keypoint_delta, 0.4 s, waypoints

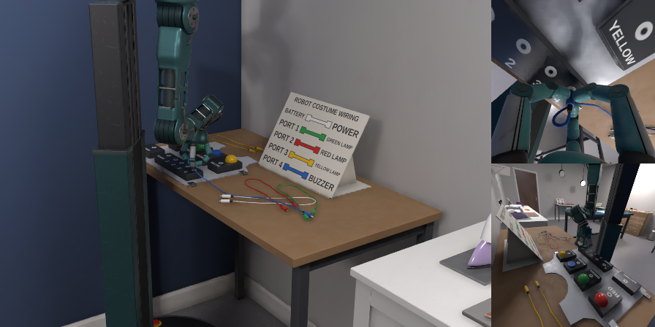R -176 784 2217, -3 100 -7, 81 -2 -59, 7, tips 0 -14 135, 7 4 133, -12 7 135. Base. Camera 825, 0 33 94, 100 0 0

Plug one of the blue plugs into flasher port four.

R502510501505499494493499502t500509495i493496495m511494493 B500500500
